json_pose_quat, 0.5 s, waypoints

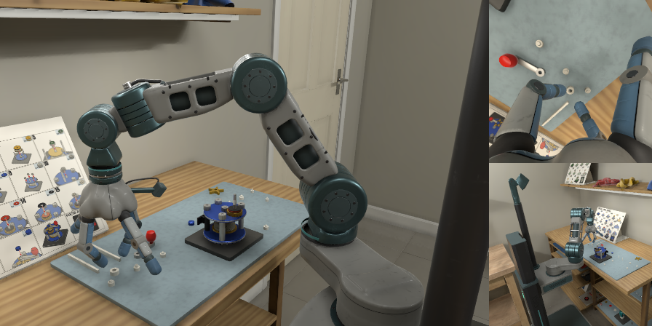R 534 183 55, 0 0 -100, 2 100 0, 28, tips 0 -24 157, 124 0 138, 0 24 157, -124 0 138. Base. Camera -105 641 507, 55 -77 -32, -81 -58 2
{"arm": {"position": [0.534, 0.183, 0.055], "rotation": [0.001, -0.008, -1.000, 0.000], "gripper": 0.028, "thumb": [0.000, -0.024, 0.157], "index": [0.124, 0.000, 0.138], "middle": [0.000, 0.024, 0.157], "ring": [-0.124, 0.000, 0.138]}, "base": [0.000, 0.000, 0.000]}

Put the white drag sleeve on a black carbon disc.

{"arm": {"position": [0.535, 0.182, 0.032], "rotation": [0.000, -0.003, -1.000, -0.004], "index": [0.125, 0.000, 0.138]}}
